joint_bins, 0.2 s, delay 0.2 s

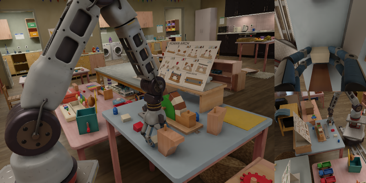R joints 55 29 128 0 23 4, 551 -347 21, 0 0 -100, 53 -85 0, 44, tips 18 -30 146, 18 30 147, -18 30 147, -18 -30 147. Torso joints 332. Base. Camera -126 -319 472, 95 5 -31, 2 -100 -9

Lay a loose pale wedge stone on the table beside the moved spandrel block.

128 128 128 128 128 128 96 128 127 128 128 129 128 128 129 128 128 127 128 128 128 128 128
